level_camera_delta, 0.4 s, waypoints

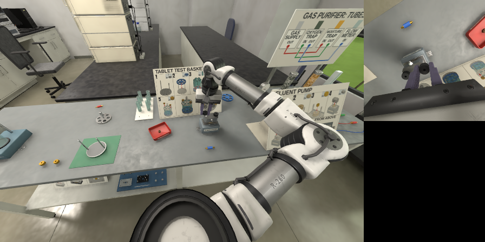R 118 412 463, -1 100 0, -100 -1 8, 24. Base. Camera 558, 0 72 70, 100 0 0

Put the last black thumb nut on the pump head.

R514518516500477499476 B500500500
